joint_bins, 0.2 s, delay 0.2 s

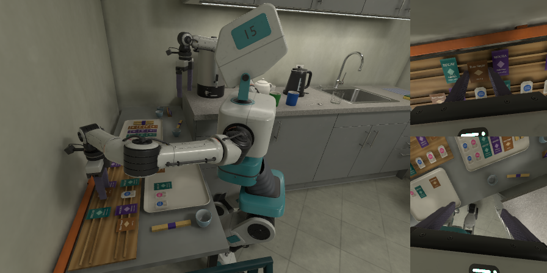R joints 152 29 -123 88 -39 97 -134, 404 -175 331, 0 0 -100, 0 -100 0, 128. L joints 108 51 -116 81 -77 81 -124, 527 363 50, 1 0 -100, 51 -86 0, 53. Torso joints 230. Base. Camera -18 832 650, 25 -84 -48, -95 -31 5

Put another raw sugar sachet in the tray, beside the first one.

128 128 128 128 128 128 128 255 132 128 130 145 127 129 145 100 128 128 128 128
